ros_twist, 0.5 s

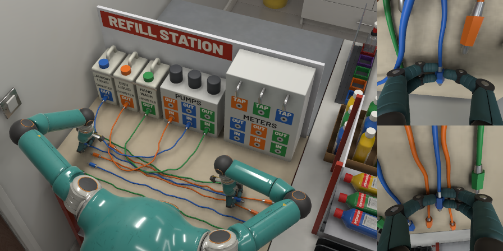R 435 -155 3, 7 -21 -97, 100 4 6, 8, tips 0 -15 129, 12 9 129, -12 12 130. L 429 540 2, 4 24 -97, -100 -2 -4, 8, tips 0 13 129, 12 -10 130, -12 -13 130. Base. Camera -492 -436 1623, 57 29 -77, 42 -91 -3

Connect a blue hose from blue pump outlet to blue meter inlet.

right_twist: {linear: {x: -0.005, y: 0.001, z: 0.048}, angular: {x: 0.00, y: 0.00, z: 0.00}}
right_gripper: {position: 0.000}
right_thumb: {thumb_x: 0.000, thumb_y: 0.005, thumb_z: -0.002}
right_index: {index_x: 0.000, index_y: -0.005, index_z: -0.001}
right_middle: {middle_x: 0.000, middle_y: -0.005, middle_z: -0.002}
left_twist: {linear: {x: -0.005, y: -0.001, z: 0.054}, angular: {x: 0.00, y: 0.00, z: 0.00}}
left_gripper: {position: 0.000}
left_thumb: {thumb_x: 0.000, thumb_y: -0.005, thumb_z: -0.004}
left_index: {index_x: 0.000, index_y: 0.005, index_z: -0.001}
left_middle: {middle_x: 0.000, middle_y: 0.002, middle_z: -0.001}
cmd_vel: {linear: {x: 0.000, y: 0.000}, angular: {z: 0.000}}
